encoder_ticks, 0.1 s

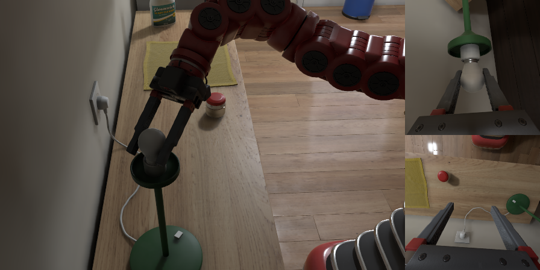R joints 51 35 -32 5 16 -38 20, 654 -170 369, 0 0 -100, 0 100 0, 80. L joints -17 22 -5 12 -64 -32 66, 773 178 352, 43 75 -50, -86 51 1, 43. Torso joints 801. Camera 710 606 785, -4 -73 -68, -100 5 0
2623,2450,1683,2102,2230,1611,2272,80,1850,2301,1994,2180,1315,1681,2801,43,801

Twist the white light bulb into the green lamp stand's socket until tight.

2621,2450,1684,2102,2230,1611,2271,80,1866,2274,1985,2217,1324,1695,2693,33,801
